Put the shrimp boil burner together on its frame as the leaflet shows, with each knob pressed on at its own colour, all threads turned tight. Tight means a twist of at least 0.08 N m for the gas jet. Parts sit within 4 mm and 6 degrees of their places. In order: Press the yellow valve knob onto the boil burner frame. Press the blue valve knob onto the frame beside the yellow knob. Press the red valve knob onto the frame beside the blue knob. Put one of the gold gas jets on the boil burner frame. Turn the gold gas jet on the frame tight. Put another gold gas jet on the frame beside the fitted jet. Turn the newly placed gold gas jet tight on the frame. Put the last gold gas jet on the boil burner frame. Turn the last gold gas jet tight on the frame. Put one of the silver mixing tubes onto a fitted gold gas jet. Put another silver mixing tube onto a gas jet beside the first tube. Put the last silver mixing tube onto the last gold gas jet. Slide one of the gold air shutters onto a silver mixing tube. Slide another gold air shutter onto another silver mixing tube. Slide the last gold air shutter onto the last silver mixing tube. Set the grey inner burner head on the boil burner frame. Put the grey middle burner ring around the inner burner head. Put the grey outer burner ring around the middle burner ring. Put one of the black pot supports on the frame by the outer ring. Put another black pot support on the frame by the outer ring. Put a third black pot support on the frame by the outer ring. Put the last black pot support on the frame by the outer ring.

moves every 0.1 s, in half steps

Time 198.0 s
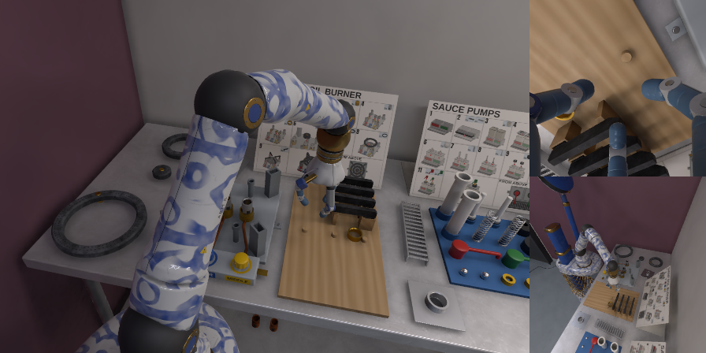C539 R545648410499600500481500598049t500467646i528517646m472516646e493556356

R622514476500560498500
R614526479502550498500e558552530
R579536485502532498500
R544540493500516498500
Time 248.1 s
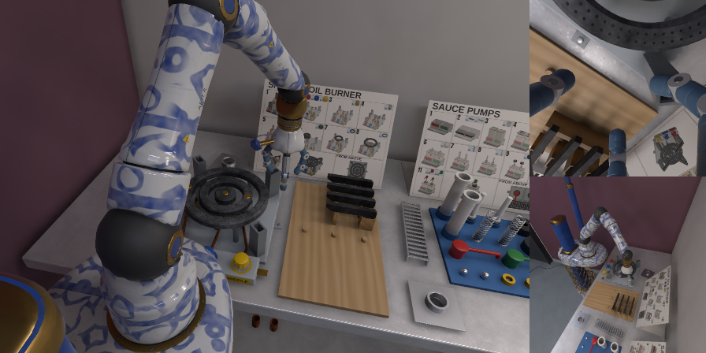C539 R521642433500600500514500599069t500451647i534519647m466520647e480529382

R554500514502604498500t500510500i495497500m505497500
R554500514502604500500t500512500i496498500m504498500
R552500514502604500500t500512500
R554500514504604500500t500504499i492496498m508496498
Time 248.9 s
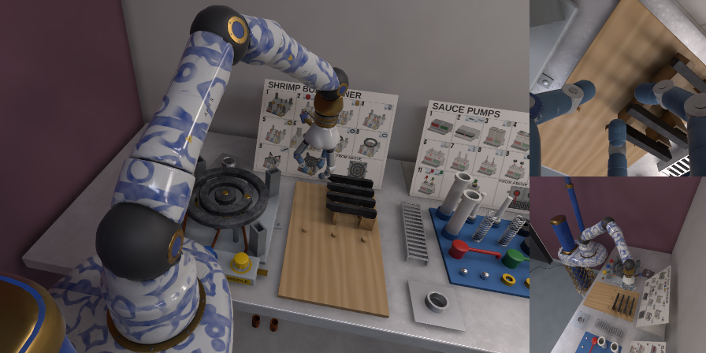C539 R544642439500600501599500488043t500468646i525514646m475514646e484544394

R558500516504604502500
R560500515502604502500e527554523
R562502517502604502500m499501500e532558520
R567502519504604502500e544560513
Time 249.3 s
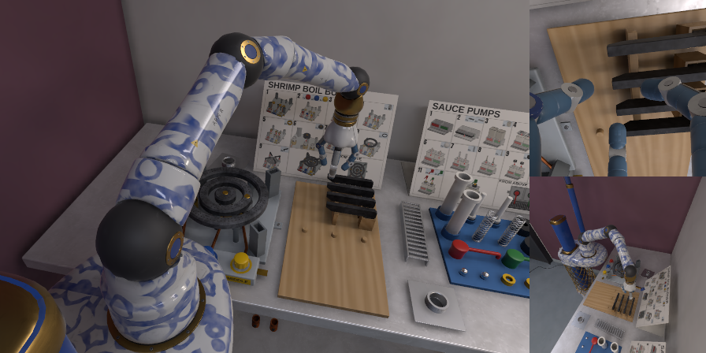C539 R557642443500600502562502422049t500467647i528516647m472516647e490555399

R573502520504606502500
R579510523502604502500
R579518523502596502500
R562528517502568500500
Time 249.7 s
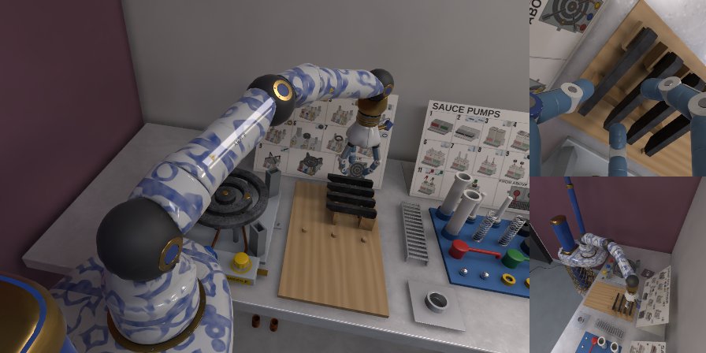C539 R573645447500600502495502400050t500467647i528516647m471517647e506572397

R539530510504540500500
R519518506504518500500
hold
hold
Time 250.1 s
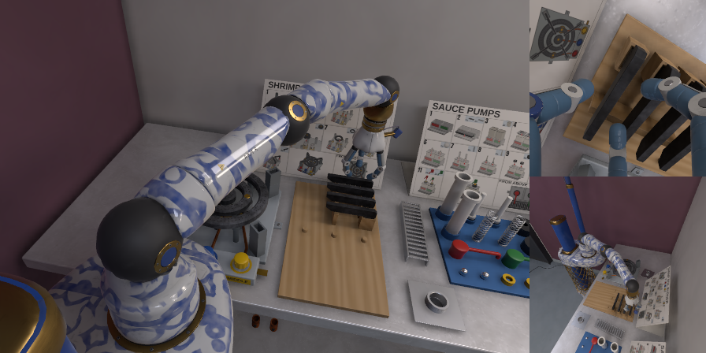C539 R576648448500600503483503402050t500467647i528516647m471517647e514580394

hold
R498510500
R496518502500498500500
R496522502
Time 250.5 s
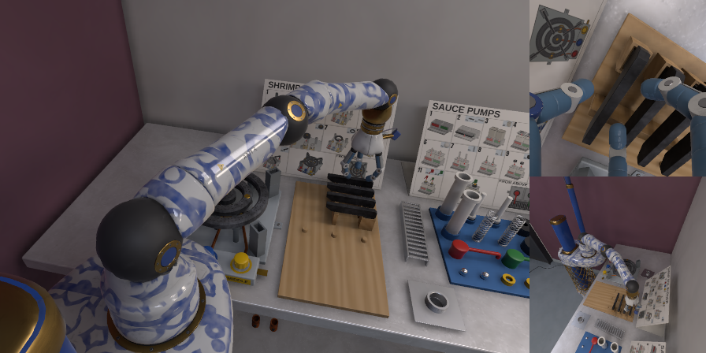C539 R576650449500600504483504402050t500467647i528516647m471517647e513581395

R500522500
R500526500
R500526500
R500522500
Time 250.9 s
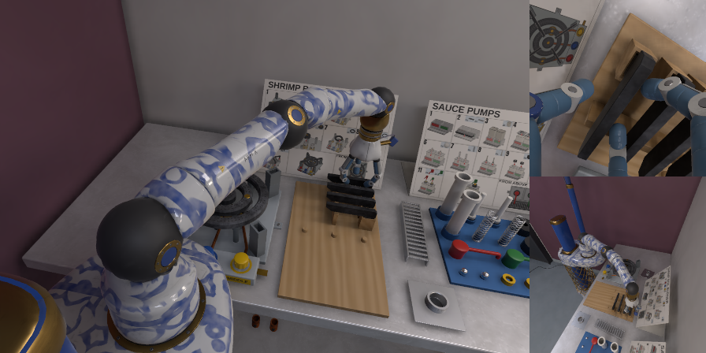C539 R576656449500600504483504401050t500467647i528516647m471517647e513583395

R500514500
R500508500
hold
hold
hold
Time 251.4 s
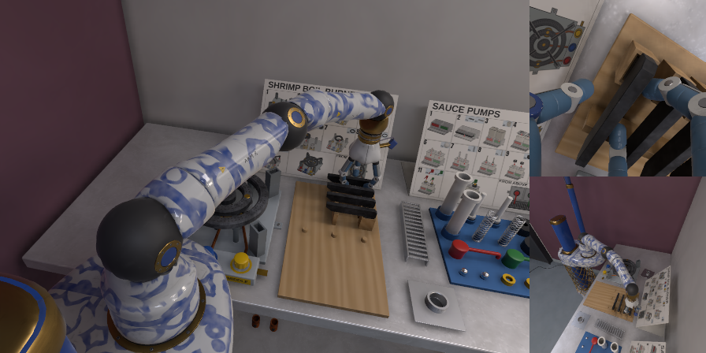C539 R576658449500600504483504401050t500467647i528516647m471517647e513584395

Rt500514502i492495500m509495500
Rt500516501
Rt500517499
Rt500521494i493496499m505496499
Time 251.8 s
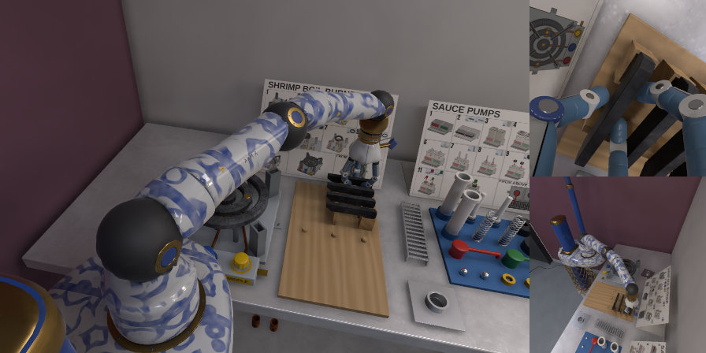C539 R576658449500600504483504401029t500482648i522512647m479513647e513584395

Rt500519494i493496499m506496499
Rt500518493i492496498m506495498
Rt500523488i493493497m506493497
Rt500523487i494490496m506490496
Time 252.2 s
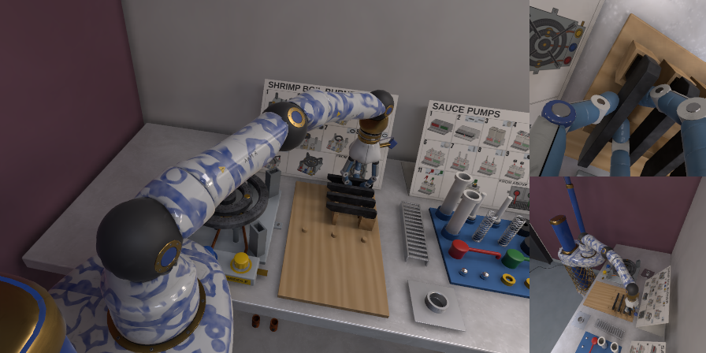C539 R576657449501600504484504401021t500493646i519516648m480516648e513584395

Ri495486495m506486495
Ri497482494m506482494
hold
hold
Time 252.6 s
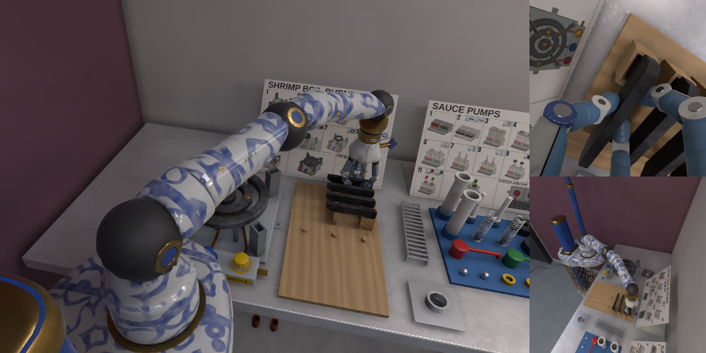C539 R576657449500600504484504401021t500493646i519515647m480515647e513584395

R500488500
R500476500
R500462500
R498452500
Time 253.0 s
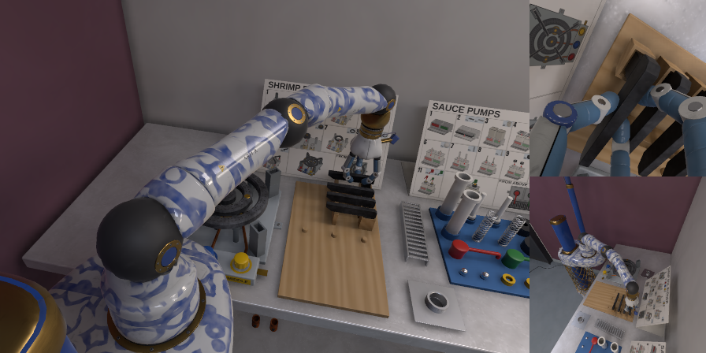C539 R576652449501600504483504401021t500493646i519515647m480515647e513582395

R498444500
R498442500
R498440498
R490440497498496500500
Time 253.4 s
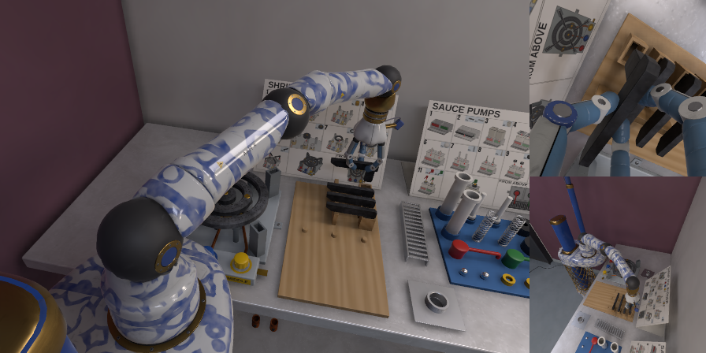C539 R576640449501600504484504401021t500493646i519515647m480515647e513577394

R457438495500486500500
R422438491500478500500e393400532
R392454486500468500500
R381474483500460500500
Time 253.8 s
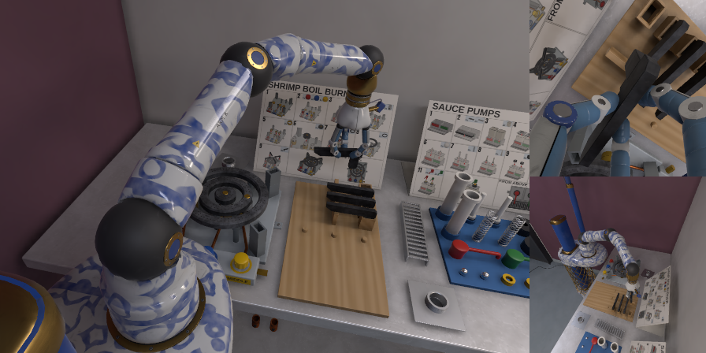C539 R558630447500600505503505400021t500493646i519515647m480515647e495559399

R375490482498454502500
R373496482498452502500
R375498484498452500500
R375498484498454500500
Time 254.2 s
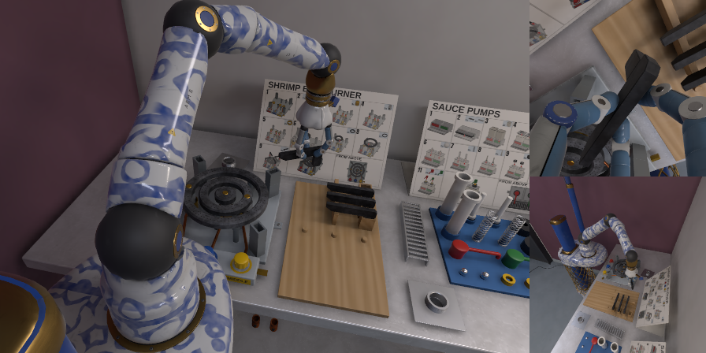C539 R532629443499600505536505407021t500493646i519515647m480515647e473542395

R375500484500458502500
R381504483500464502500e431460463
R410510486498476502500
R443516492498486500500
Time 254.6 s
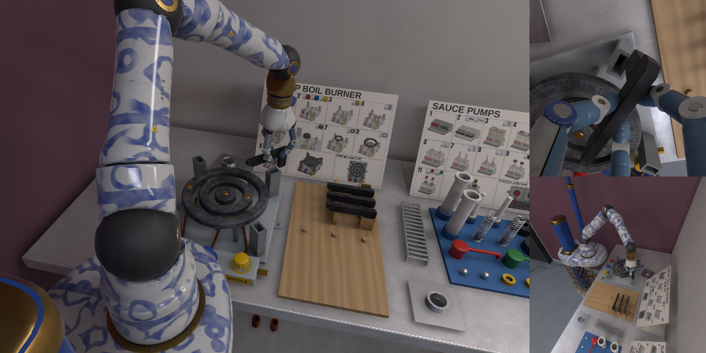C539 R510631440497600505556506417021t500493646i519515647m480515647e458533388

R473512497
hold
hold
hold
R492500501494502501500
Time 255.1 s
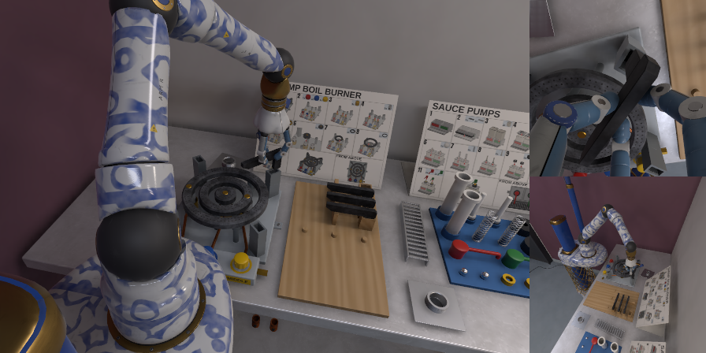C539 R508632440497600505557505418021t500493646i519515647m480515647e457533388

R486500504488502497500
R489502505490502497500
R494506501494502499500
R500508498
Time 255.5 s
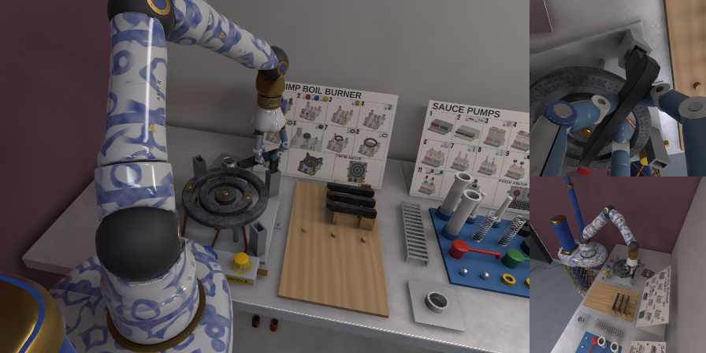C539 R506633441499600498556500417021t500493646i519515647m480515647e454536390

R500510500
R500510500
R500510500
hold
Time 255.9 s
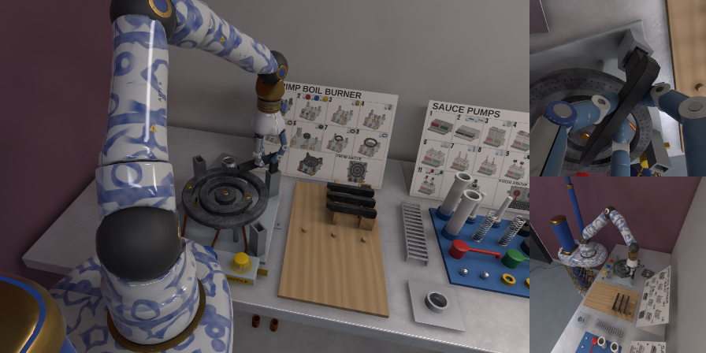C539 R506636440499600498556499417021t500493646i519515647m480515647e455537391

R500500500
hold
hold
R500504500
R500514500
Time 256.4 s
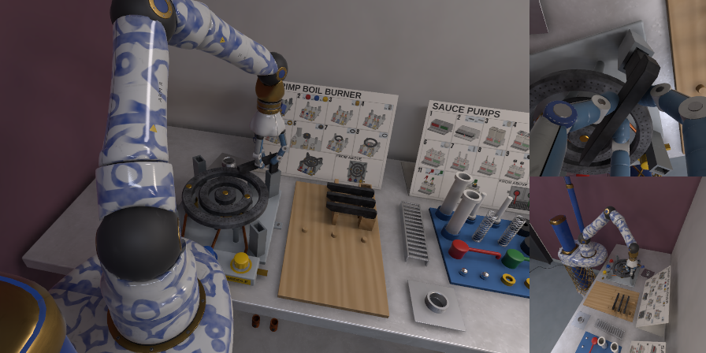C539 R506637441499600498556499417021t500493646i519515647m480515647e455537391

R500522500
R500526498
R500528498
R500526500
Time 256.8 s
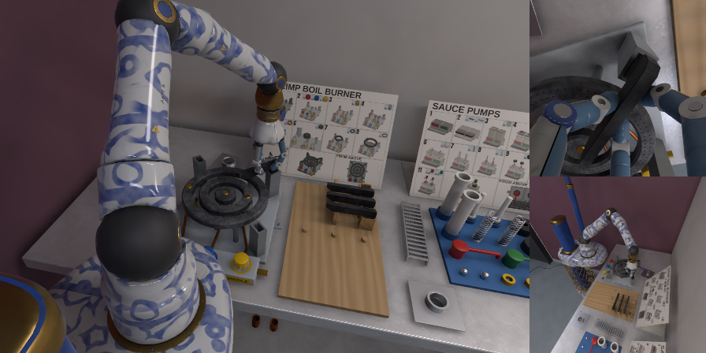C539 R506643440499600498556499417021t500493646i519515647m481515647e455540393

R500518500
R500510500
R498504500
hold
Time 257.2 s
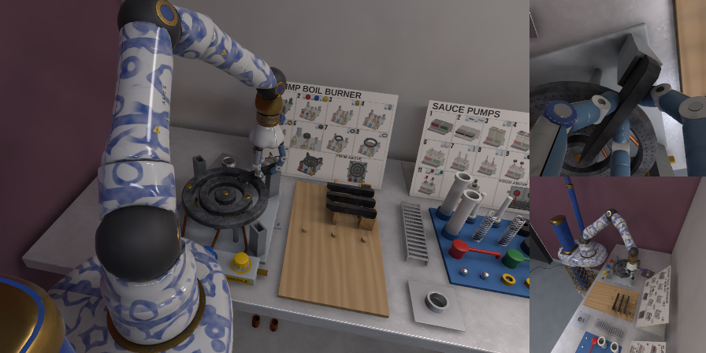C539 R506645440499600498556499417021t500493646i519515646m480515647e456541394

Ri501495500m500495499
Ri501492500m499492499
R500504500t500516491i501493500m500492499
Rt500504498i500496500m501496500
Rt500498501i500498500m500498500
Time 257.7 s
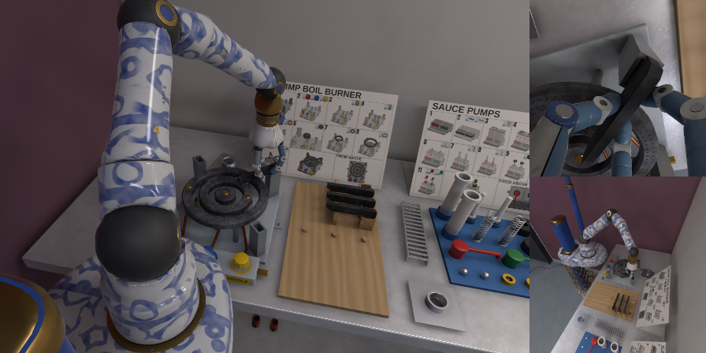C539 R506645441499600498556499417023t500495646i520517647m480518647e455541394

R500504498t500497501i501498500m499498500
R500504498t500497500i502499499m498499499
Rt500497499i503500499m497499499
Rt500493500i507501500m494501500
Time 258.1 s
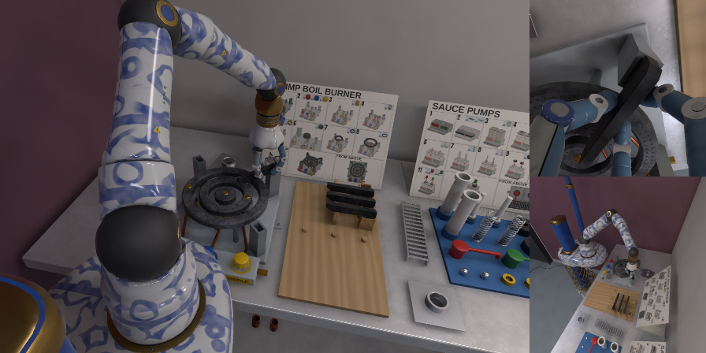C539 R506646440499600498556499417026t500490646i520517646m479517647e456541394

Rt500481500i513503500m488502500
Rt500480500i517504500m485503499
Rt500486500i516504500m491502500
Ri512503500m498500500
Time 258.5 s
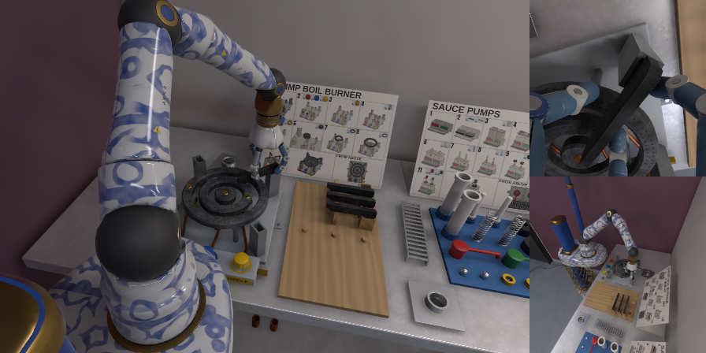C539 R506646440499600498556499417057t500471646i535520646m466520646e456541394

Ri508502500m503499500
Ri504501500m504498500
Ri499500500m505497500
Ri493498501m505497500
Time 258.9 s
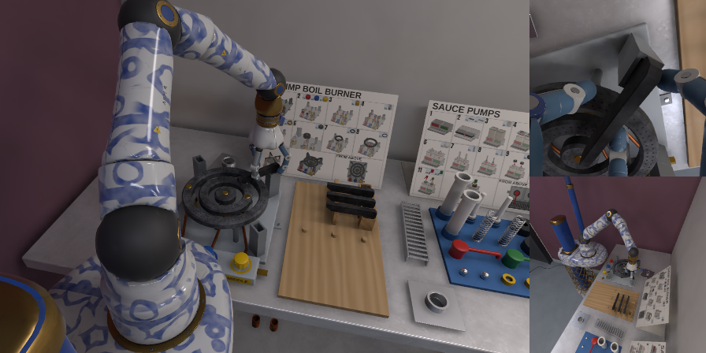C539 R506646440499600498556499417060t500469647i542522646m468519647e456541394

Ri490497501
Ri491496501m503498500
Ri493496500
Ri494496499m502498499
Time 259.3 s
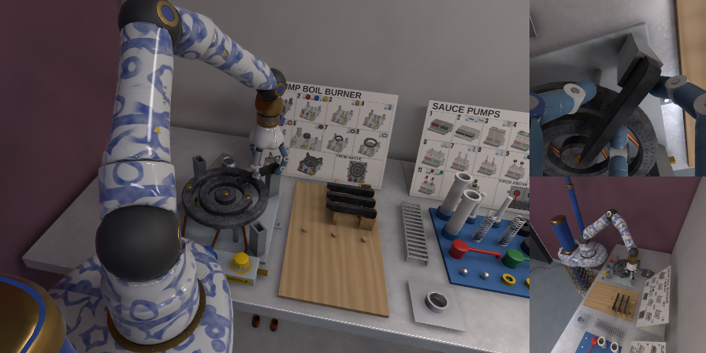C539 R506646440499600498556499417051t500469647i532520647m472517647e456541394

Ri495496499m502498499
R500496500i495495499
R502476502m502498500
R514454500500502500500i496495499
R556456498500512498500i499499500m501498500
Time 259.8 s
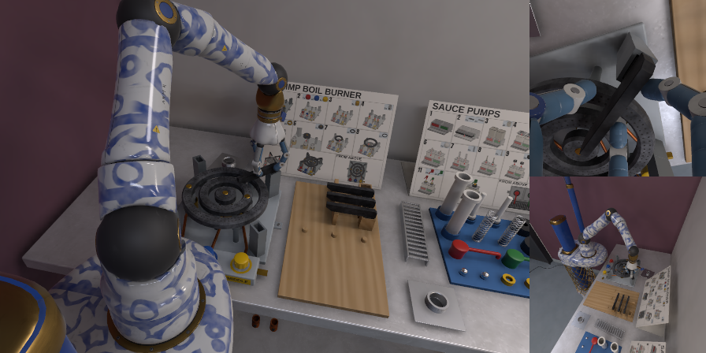C539 R507641440499600498555499417046t500469647i528516647m474516647e456539393

R600472495500526498500m500499500
R624488494500536500500m499500500
R628494494502542498500m499501500
R628498494502546498500i499500500
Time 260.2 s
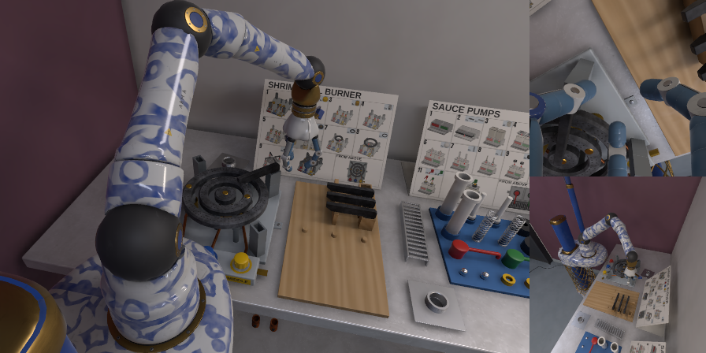C539 R531637439499600498534498406046t500469647i527516647m473515647e470544397

R628500494502548498500
R628504494502546498500e590558514
R626508494502544498500e595564505
R620524495502540498500e600572495
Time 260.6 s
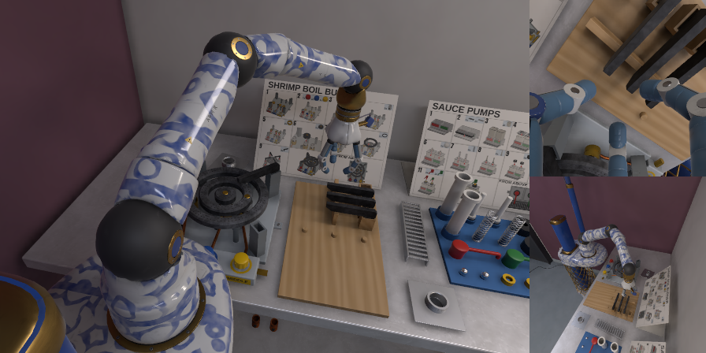C539 R558638438499600498500498400046t500469647i527516647m473516647e490557400

R606542494504534498500e595576489
R570552496504520498500
R534550500502508498500
R510530503
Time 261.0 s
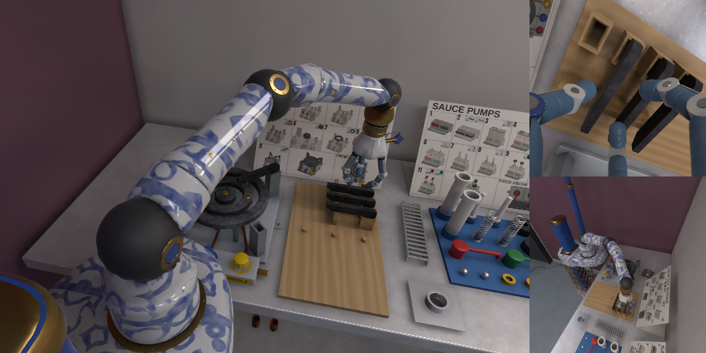C539 R574646437499600499484499401046t500469647i527516647m473516647e505571398

hold
R500500500
R500500500502500500500
Rt500498500i502501500m498501500
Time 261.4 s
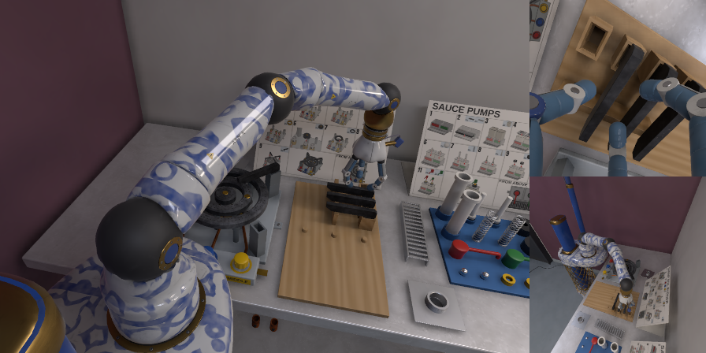C539 R575649437500600499483499401046t500469647i527516647m473516647e505571398

R498506504502502500500
R497512506
R496518504502500500500
R498522502
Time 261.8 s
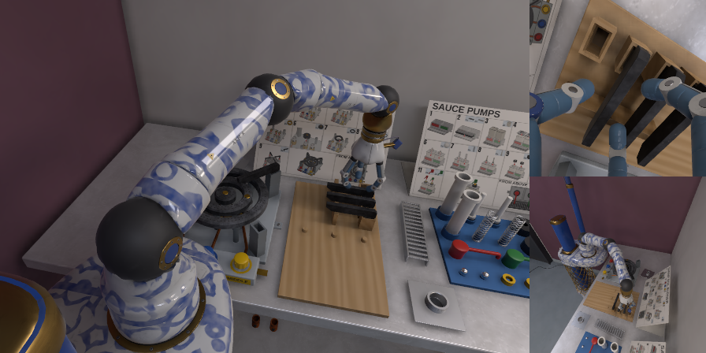C539 R574651438500600500482500402050t500467647i528517647m471516647e505572398

R500524500
R500526500
R500522500
R500516500
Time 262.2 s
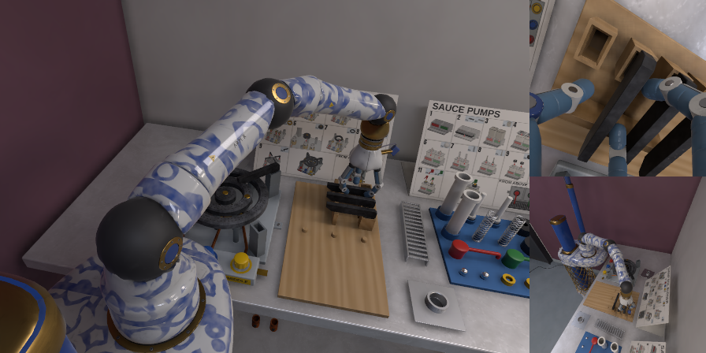C539 R574657438500600501483501402050t500467647i528517647m471517647e506575398

hold
hold
hold
Rt500513502i491495500m509495500
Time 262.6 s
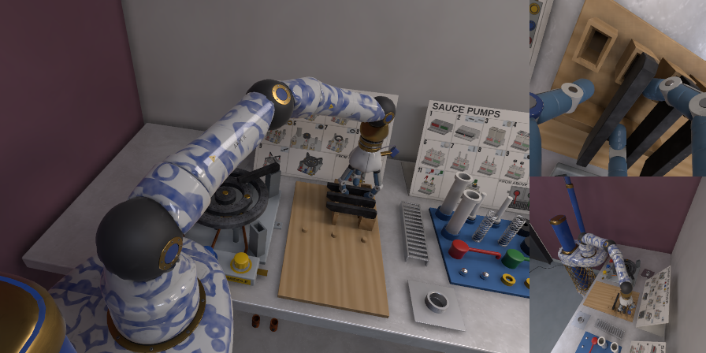C539 R574658438500600501483501402049t500468647i528517647m471516647e506575399

Rt500516500
Rt500517499
R500500500t500521494i495496499m507495499
Rt500519494i495496499m508495499
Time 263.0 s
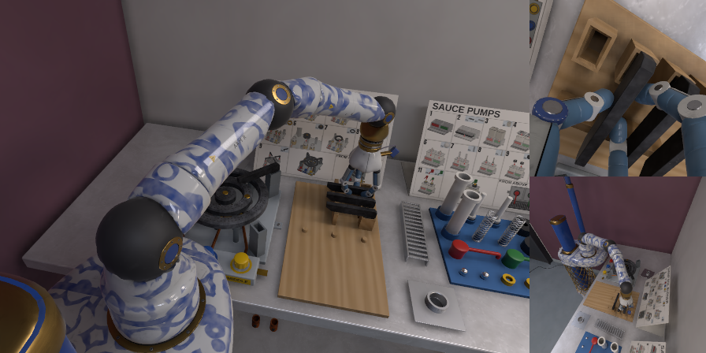C539 R574658438500600501483501402023t500489646i520513647m480513647e506575399

Rt500518494i495495499m508494499
Rt500522489i495493498m507492497
Rt500523487i495491497m505490496
Ri495487496m503487495
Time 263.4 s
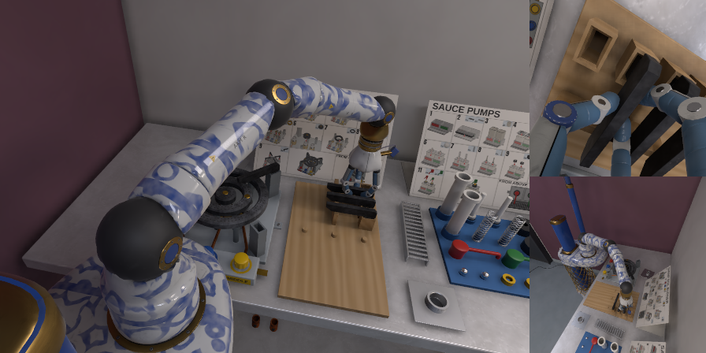C539 R574658438500600501483501402021t500493646i519515648m482516648e506575399

Ri496483495m500484495
Ri496481494m499483495
hold
R500498500
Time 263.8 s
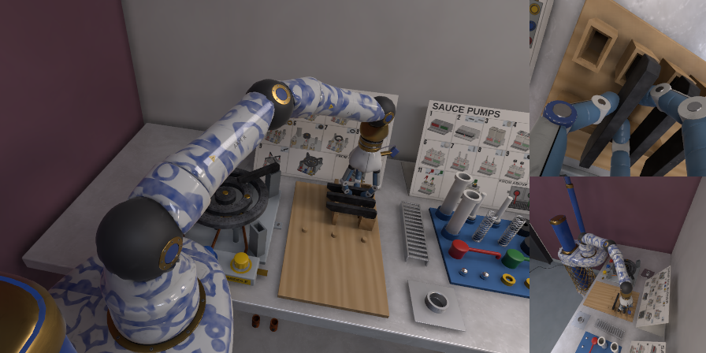C539 R574658438500600501483501402021t500493646i519515647m480515647e506575399

R500490500
R500478498
R500462498
R500452500
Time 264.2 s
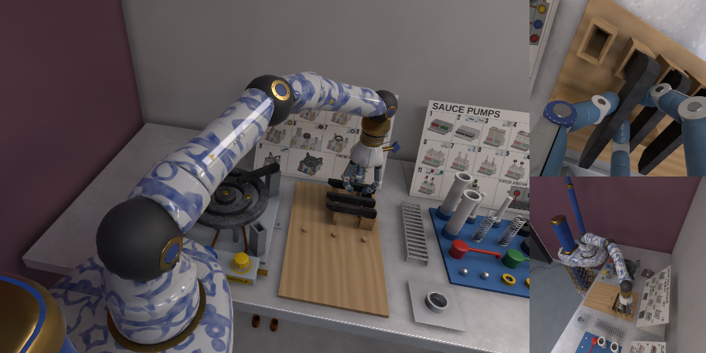C539 R574652438500600501483501402021t500493646i519515647m480515647e505573398

R500444500
R498440500
R498440500
R492438501500498500500
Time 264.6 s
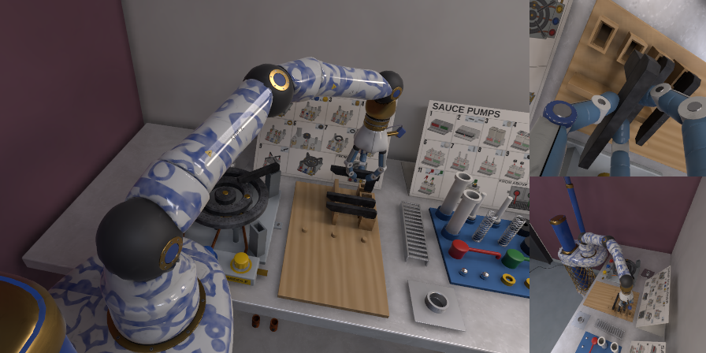C539 R574640438500600501483501401021t500493646i519515647m480515647e505567397

R470426501498484500500
R442416505498466500500
R412432506498452502500e420432503
R392456508498442502500
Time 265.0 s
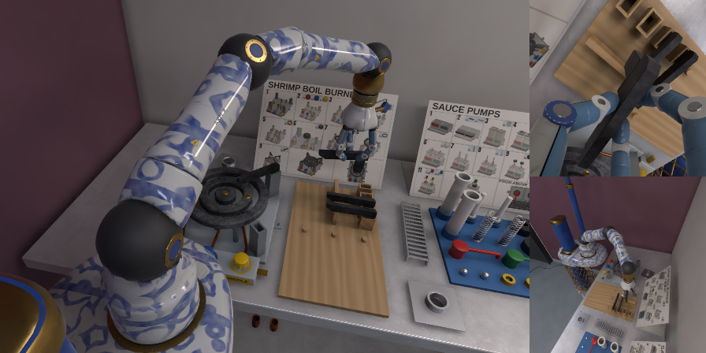C539 R560626439500600501510501400021t500493646i519515647m480515647e494555397

R381480511498432502500
R376492510498426502500
R376498510498420502500
R375498512498416502500
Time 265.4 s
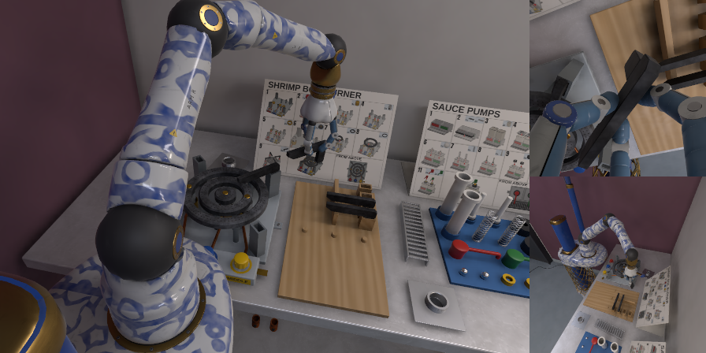C539 R534625442499600500561501421021t500493646i519515647m480515647e475541394

R375498512498414504500
R376498510498412504500
R378498510498412504500e447468472
R379498512498414504500
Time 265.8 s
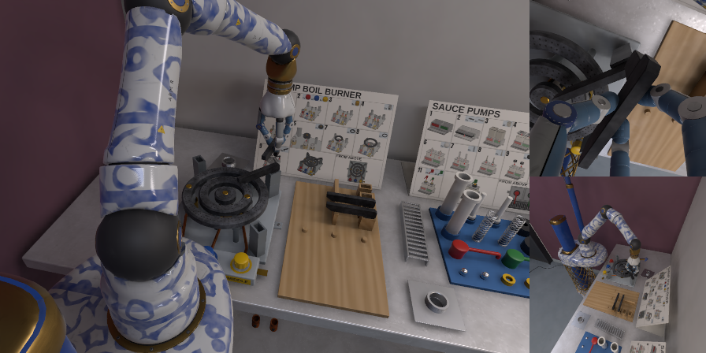C539 R508625444498600499596502473021t500493646i519515647m480515647e462532387

R377498512498418504500
R379498512500424504500
R378498510500428504500
R379502512500432504500
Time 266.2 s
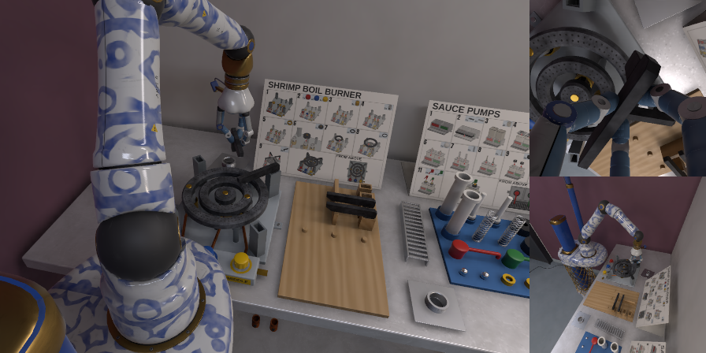C539 R482625446497600498596504529021t500493646i519515647m480515647e454527381

R383512511500442504500
R394520510500454504500
R426530506500470502500
R462534502500486502500
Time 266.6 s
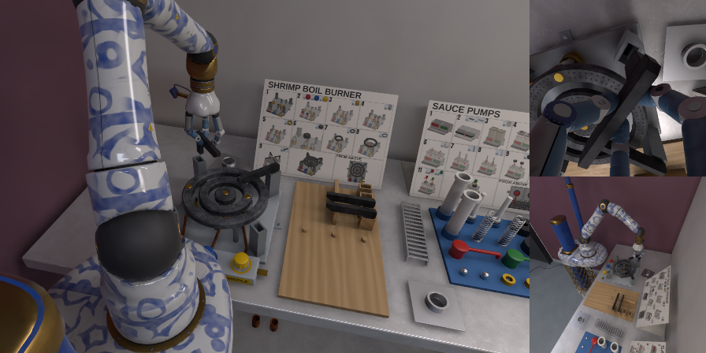C539 R462630448496600497583505556021t500493646i519515647m480515647e448528380

R486524502500496502500
hold
hold
hold
R501498492506500495500
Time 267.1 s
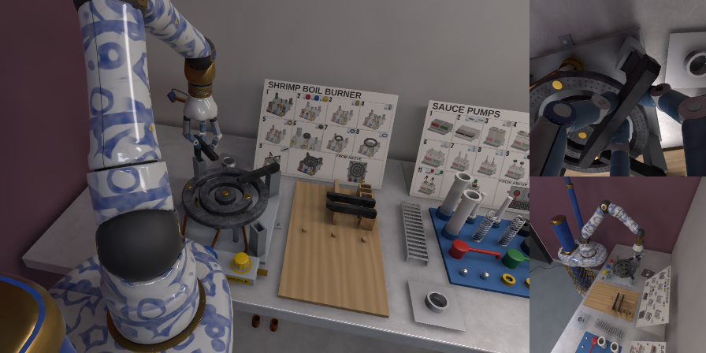C539 R461633448495600497582506557021t500493646i519515647m480515647e447529382

R502500484511498493500
R500500484509498493500
R501502492506500495500
R502506498
